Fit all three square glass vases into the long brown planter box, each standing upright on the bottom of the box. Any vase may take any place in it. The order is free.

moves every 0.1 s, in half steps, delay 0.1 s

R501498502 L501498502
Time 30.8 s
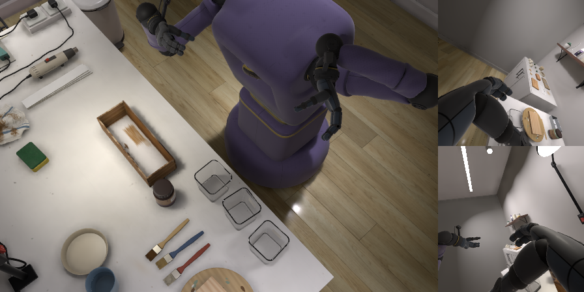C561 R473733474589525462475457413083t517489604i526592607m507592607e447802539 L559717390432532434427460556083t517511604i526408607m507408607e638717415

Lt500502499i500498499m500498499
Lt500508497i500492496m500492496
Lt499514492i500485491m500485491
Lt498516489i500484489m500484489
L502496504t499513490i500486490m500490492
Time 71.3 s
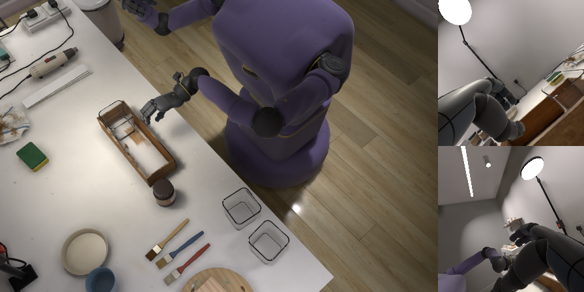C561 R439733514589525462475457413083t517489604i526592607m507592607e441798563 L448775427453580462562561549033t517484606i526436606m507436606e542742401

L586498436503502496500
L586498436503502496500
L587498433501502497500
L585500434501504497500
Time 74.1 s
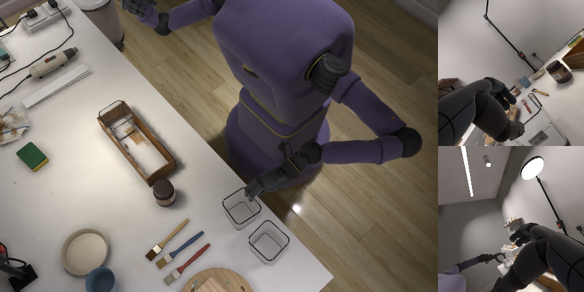C561 R440733514589525462475457413083t517489604i526592607m507592607e441798563 L526779367456585470570553548033t517484606i526436606m507436606e637757399

hold
L503508501
L503520501
L503532501
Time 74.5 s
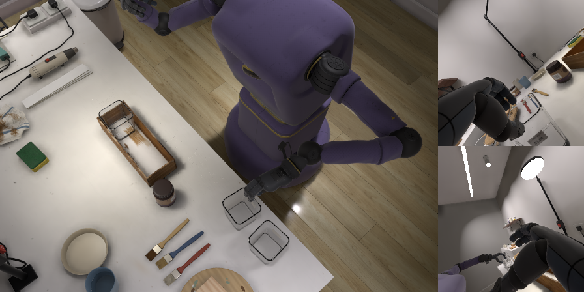C561 R440733514589525462475457413083t517489604i526592607m507592607e441798563 L526781367456585470570553548033t517484606i526436606m507436606e637758399

L503536501
L503530501500502500500
L503524501
hold
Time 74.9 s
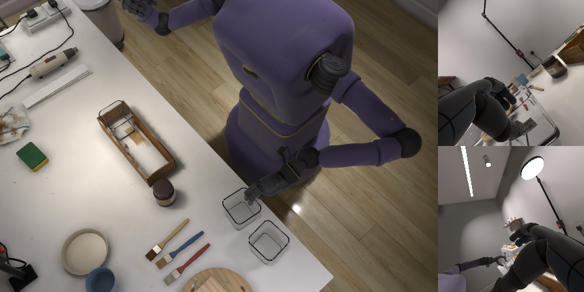C561 R440733514589525462475457413083t517489604i526592607m507592607e441798563 L526789367456585470570553547033t517484606i526436606m507436606e637758399

L503502501
hold
hold
Lt500495500i500505500m500505500
hold
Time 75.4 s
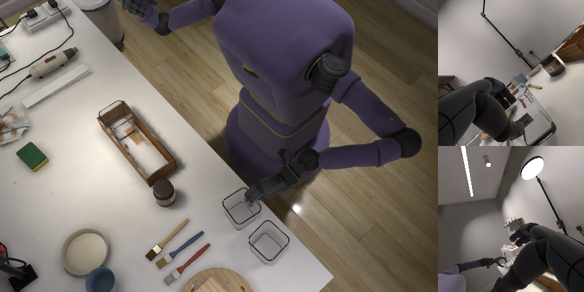C561 R440733514589525462475457413083t517489604i526592607m507592607e441798563 L526790367456585470570553547031t517483606i526436606m507436606e637758399

Lt500495500
Lt500495500i500505500m500505500
Lt500495499
Li500504500m500504500
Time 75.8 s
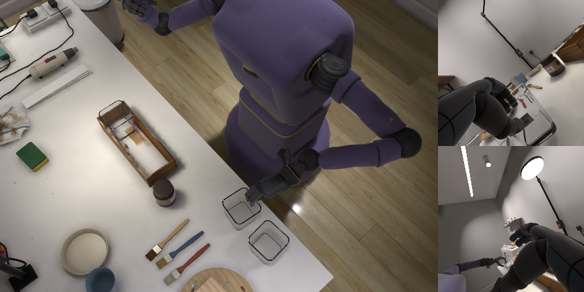C561 R440733514589525462475457413083t517489604i526592607m507592607e441798563 L526790367456585470570553547019t517477606i526443606m507443606e637758399

Lt500496500i500505500m500505500
hold
Lt500497500i500505500m500505500
Lt500496500i500505500m500505500
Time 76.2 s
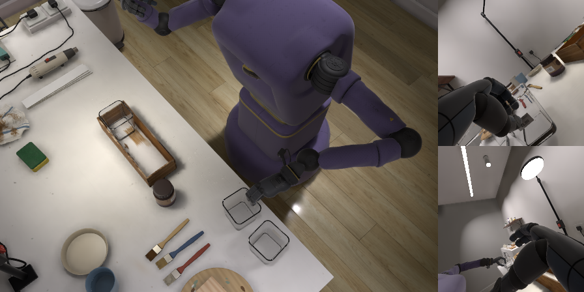C561 R440733514589525462475457413083t517489604i526592607m507592607e441798563 L526790367456585470570553547010t517473606i526448606m507448606e637758399

Lt500495500i500505500m500505500
Li500505500m500505500
Li500505500m500505500
Lt501490496i500507496m500503498
Lt502478490i500513492m500507496
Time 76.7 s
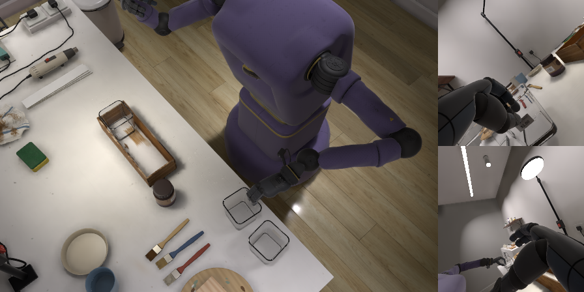C561 R440733514589525462475457413083t517489604i526592607m507592607e441798563 L526790367456585470570553547002t517470606i526452607m507452607e637758399

Lt504470484i500519488m500510494
Lt503472485
Lt503472486i500520488m500511495
Lt503473486m500511494
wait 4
L500494500
hold
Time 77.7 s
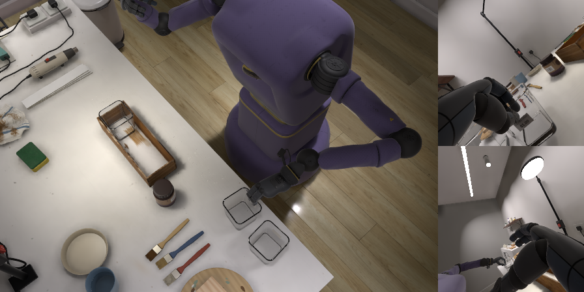C561 R440733514589525462475457413083t517489604i526592607m507592607e441798563 L526790366456585470571553547000t517467605i526453606m507453606e637758399

hold
hold
L502490504
L502488504
L501484502
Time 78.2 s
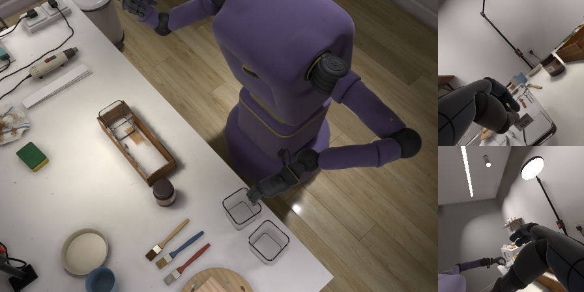C561 R440733514589525462475457413083t517489604i526592607m507592607e441798563 L526789366456585471571553547000t517467605i526453606m507453606e637758399

L501478502
L499468503
L497456506
L494436510
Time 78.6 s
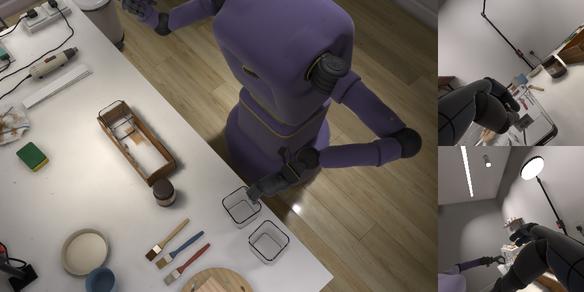C561 R440733514589525462475457413083t517489604i526592607m507592607e441798563 L526785366457585471571552548000t517467605i526453606m507453606e637758399

L489422513
L480416518
L470416525499500503500
L454428536
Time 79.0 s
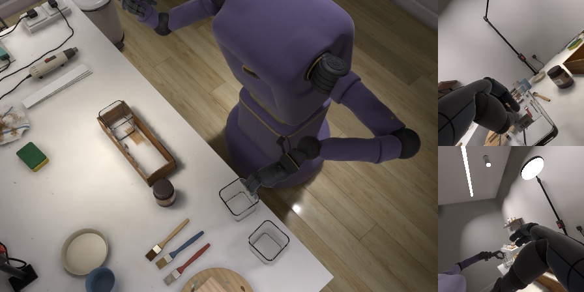C561 R440733514589525462475457413083t517489604i526592607m507592607e441798563 L523772369457585471571552548000t517467605i526453606m507453606e634756397

L441444547497498504500e433460463
L431466553497496504500e422456464
L426480557496496505500e411458468
L420494558496496505500
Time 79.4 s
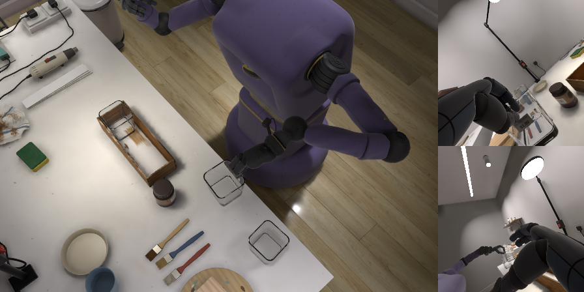C561 R440733514589525462475457413083t517489604i526592607m507592607e441798563 L508760379456584469569554548000t517467605i526453606m507453606e616746389

L421494560497498506500
L423496559498498505500
L423496559497496504500
L423496559496496505500e387476501
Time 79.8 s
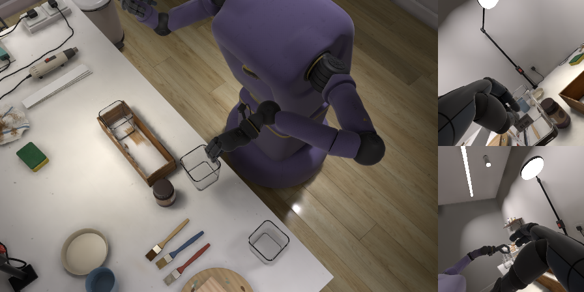C561 R440733514589525462475457413083t517489604i526592607m507592607e441798563 L491760391454582466566557549000t517467605i526453606m507453606e593740385

L423496559496498505500e390476511
L423496559496498505500
L423498559497496504500
L423496559497496506500
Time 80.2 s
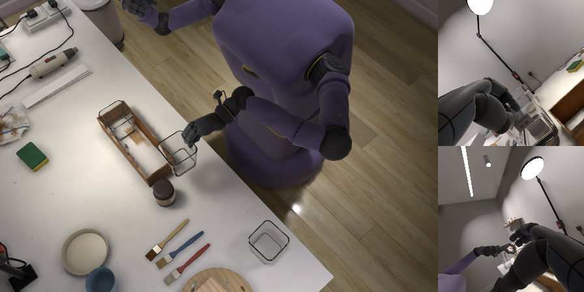C561 R440733514589525462475457413083t517489604i526592607m507592607e441798563 L473761404454581463564559549000t517467605i526453606m507453606e569736389

L425496558
L425496558497498504500
L425496558496498505500
L425498558497498506500t504474487i500521487m500512494
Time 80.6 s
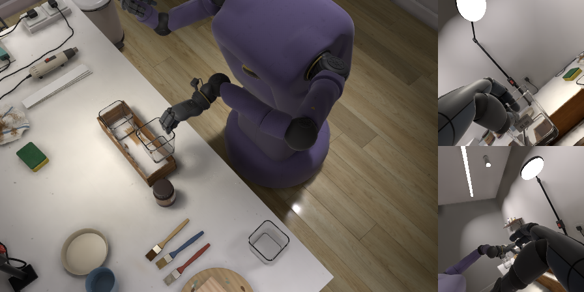C561 R440733514589525462475457413083t517489604i526592607m507592607e441798563 L458761415453579461562561549000t517467605i526453606m507453606e554735395

L427502555
L439508546499498503500
L452516537
L470520525
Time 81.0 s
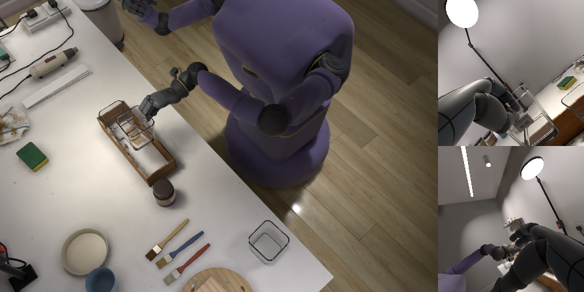C561 R439733514589525462475457413083t517489604i526592607m507592607e441798563 L440763427452578460560563550000t517467605i526453606m507453606e534738409

L485516515
L496508505
hold
L504494500
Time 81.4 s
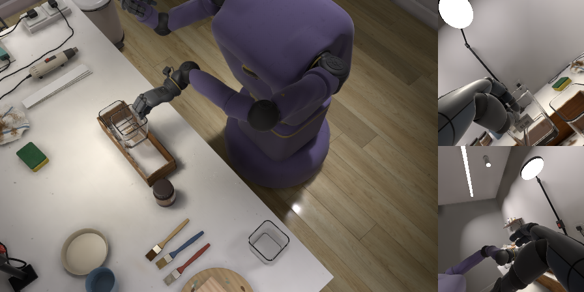C561 R439733514589525462475457413083t517489604i526592607m507592607e441798563 L437767430452578460560563550000t517467605i526453606m507453606e532740412

hold
hold
hold
hold
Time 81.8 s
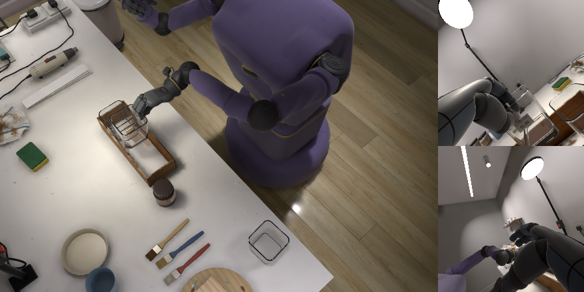C561 R439733514589525462475457413083t517489604i526592607m507592607e441798563 L437767430452578460560563550000t517467605i526453606m507453606e532740411

L505496497
hold
hold
hold
L502504504500500500500
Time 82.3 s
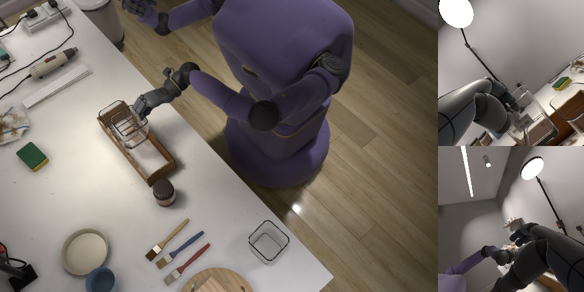C561 R439733514589525462475457413083t517489604i526592607m507592607e441798563 L437767430452578460560563550000t517467605i526453606m507453606e532740411

L500518504
L498532505502502499500
L498540505502502499500
L500546504
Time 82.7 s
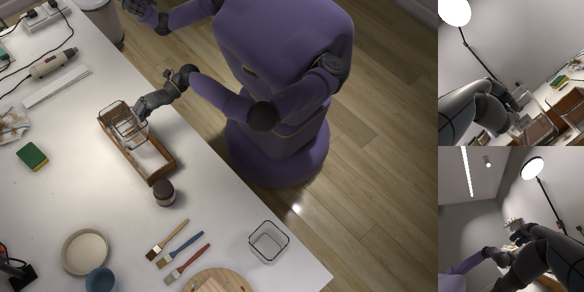C561 R439733514589525462475457413083t517489604i526592607m507592607e441798563 L436773431453579461561561550000t517467605i526453606m507453606e531743412

L502544504
L504542503
L503536501
L504524498
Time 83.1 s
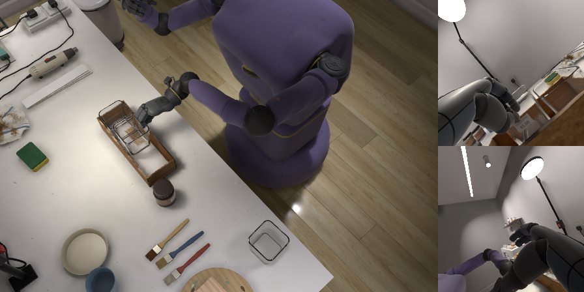C561 R439733514589525462475457413083t517489604i526592607m507592607e441798563 L436784431453579461561561550000t517467605i526453606m507453606e529749412

L504514500
L504510500
L503508501i500521486m500513493
L503502501
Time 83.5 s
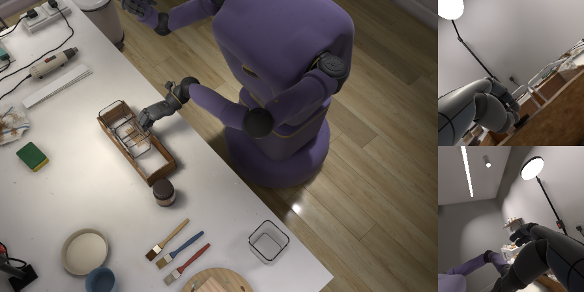C561 R439733514589525462475457413083t517489604i526592607m507592607e441798563 L436788431453579461561561550000t517467605i526453606m507453606e529751412

hold
hold
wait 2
L502498499500500500500t503480492i500516491m500510495
Lt501493498i500506497m500503498
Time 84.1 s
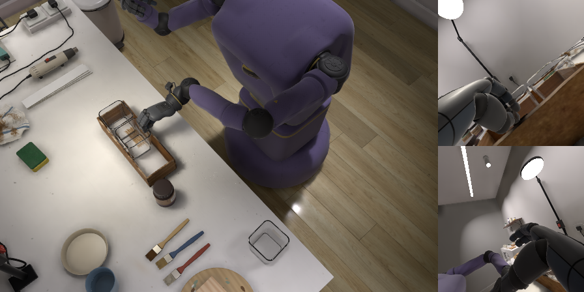C561 R439733514589525462475457413083t517489604i526592607m507592607e441798563 L436789431453579461561561550000t517467605i526453606m507453606e529751412

Lt500501500i500499500m500499500
Lt500503500i500497500m500497500
Lt500505500i500496500m500496500
Lt500517500i500484499m500488499
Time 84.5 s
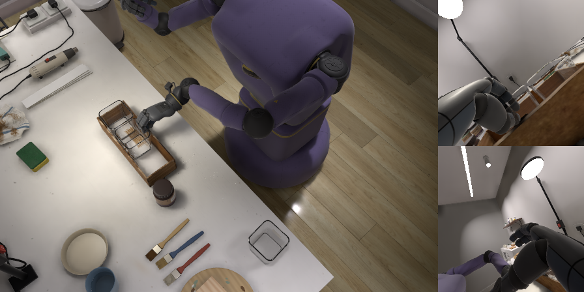C561 R439733514589525462475457413083t517489604i526592607m507592607e441798563 L436789431453579461561561550004t517469605i526450607m507450607e529751412

Lt500520500i500484499m500485499
Lt500522500i500489499m500489499
Lt499522501i500496500m500496500
Lt499521501
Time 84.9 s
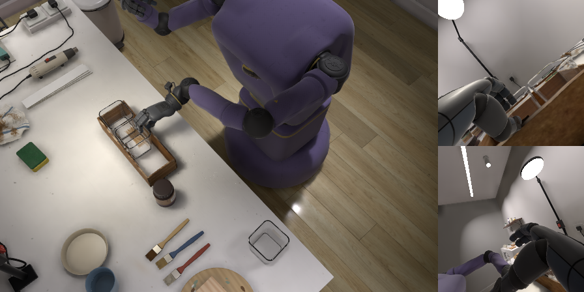C561 R440733514589525462475457413083t517489604i526592607m507592607e441798563 L436788431452579461561562550026t518477603i526435606m507435606e529751412

L504506503501500497500t499521501
L505506502t499520501
L504504503t499519501
L504504500t499517501
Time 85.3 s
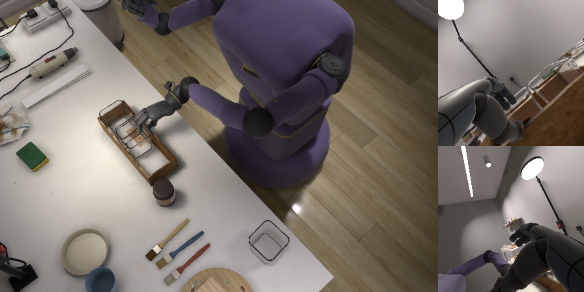C561 R440733514589525462475457413083t517489604i526592607m507592607e441798563 L436787431453579461561561550033t517484604i526435606m507435606e529750412

L504488500t500496501
L508472498t500488501
L511460492t500486501
L525446480
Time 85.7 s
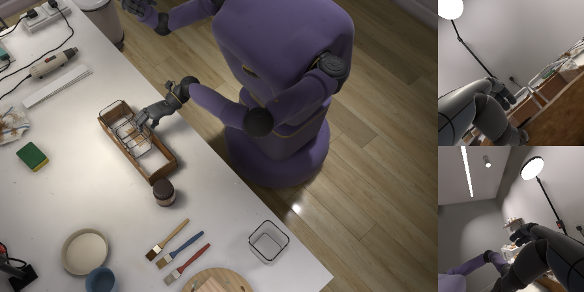C561 R439733514589525462475457413083t517489604i526592607m507592607e441798563 L436785431453579461561561550039t517490606i526435606m507435606e530748411

L543440466
L564456450
L580478437502498499500
L585492430
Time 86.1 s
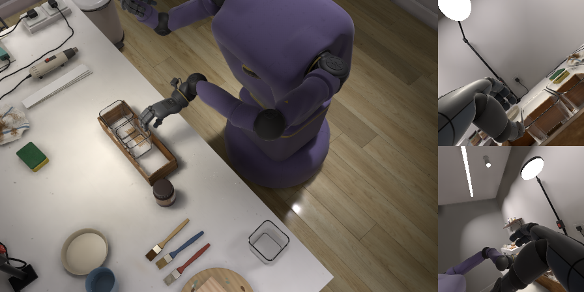C561 R440733514589525462475457413083t517489604i526592607m507592607e441798563 L447775422453579461561561550033t517485606i526435606m507435606e543742401

L585496430501496497500
L586498432501496497500
L588498431502496499500
L587500429504498498500
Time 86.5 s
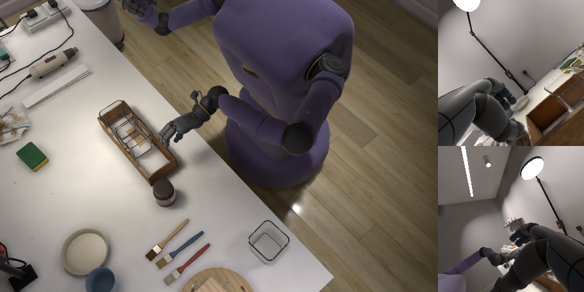C561 R439733514589525462475457413083t517489604i526592607m507592607e441798563 L465775407455581461561559553033t517484606i526435606m507435606e563742390

L587500429503498496500
L586498432
L586498432502496499500
L586498432502496499500
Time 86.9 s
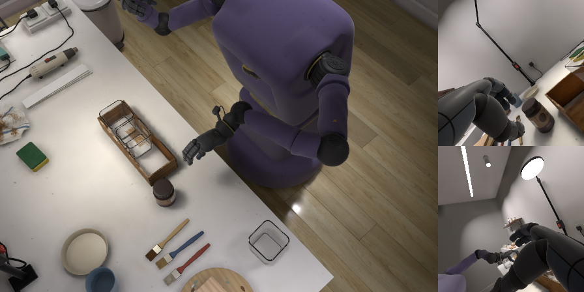C561 R440733514589525462475457413083t517489604i526592607m507592607e441798563 L484775391457582462561557555033t517484606i526435606m507435606e587744384

L586498432501498497500e607516504
L586498432501498497500e602516513
L585498430502496499500e603518520
L585498430502496499500
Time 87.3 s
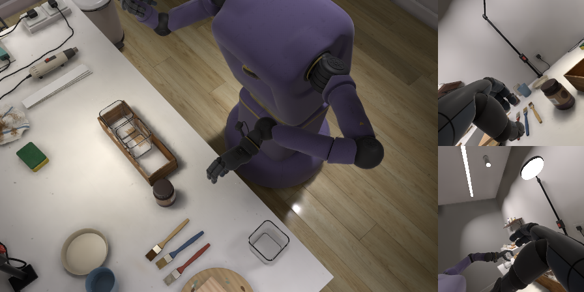C561 R440733514589525462475457413083t517489604i526592607m507592607e441798563 L500776378459583462561556556033t517484606i526435606m507435606e606747386

L585500430503498496500
L586500432503498496500
L586498432502496499500
L584500432
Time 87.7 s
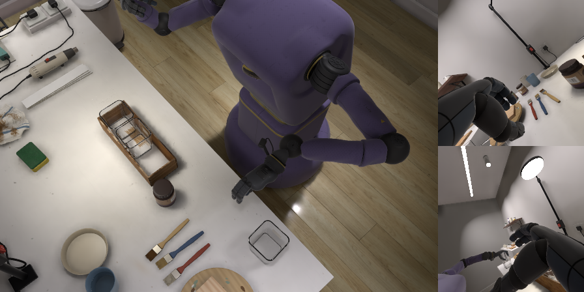C561 R440733514589525462475457413083t517489604i526592607m507592607e441798563 L521776361461584463560554559033t517484606i526435606m507435606e630755395

L581504434501498497500
L576508439
L568508445
L551510459
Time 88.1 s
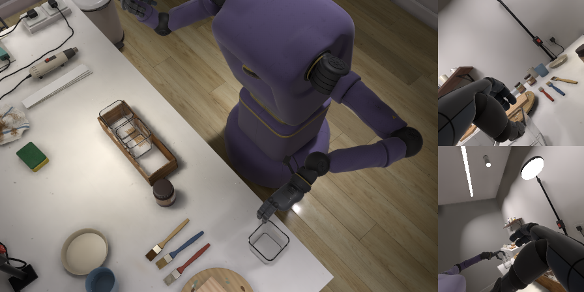C561 R440733514589525462475457413083t517489604i526592607m507592607e441798563 L536778348463585463560553560033t517484606i526435606m507435606e639758401

L534508475
L517502489
L505498497
hold
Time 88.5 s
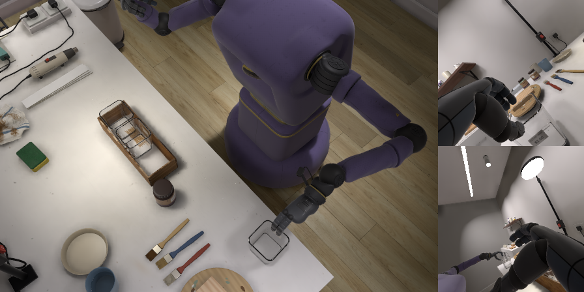C561 R440733514589525462475457413083t517489604i526592607m507592607e441798563 L544780342463585463560553560033t517484606i526435606m507435606e642760404

hold
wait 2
L500498504
L498498505
hold
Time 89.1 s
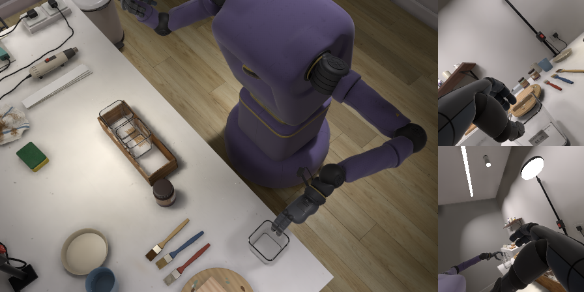C561 R440733514589525462475457413083t517489604i526592607m507592607e441798563 L543780342463585463560553560033t517484606i526435606m507435606e642760404

hold
hold
L501508502
L503518501e496506500
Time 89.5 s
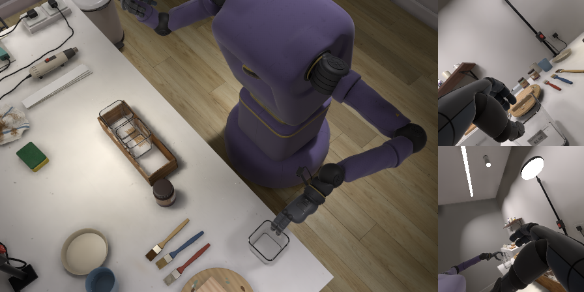C561 R440733514589525462475457413083t517489604i526592607m507592607e441798563 L543781342463585463560553560033t517484606i526435606m507435606e642760404

L504528503e496510500
L504532503499498503500
L503528501
L503522501500500500500
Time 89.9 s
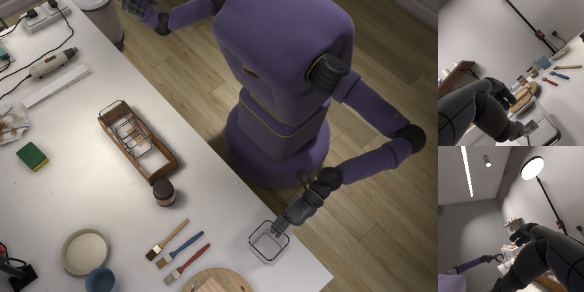C561 R440733514589525462475457413083t517489604i526592607m507592607e441798563 L544788342462585462559553560033t517484606i526435606m507435606e643762404

L501510502
hold
hold
Lt500495500i500505500m500505500
hold
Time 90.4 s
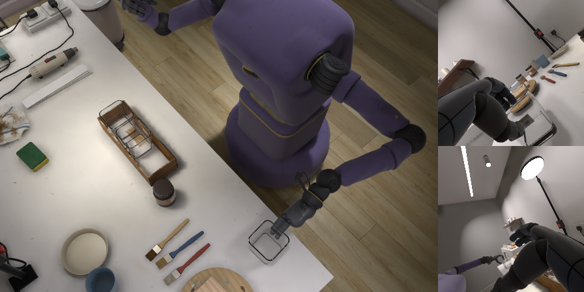C561 R440733514589525462475457413083t517489604i526592607m507592607e441798563 L544789342463585462560553560032t517484606i526436607m507436607e643762404

Li500505500m500505500
Lt500495500i500505500m500505500
Lt500495500i500505500m500505500
Lt500495500i500505500m500505500
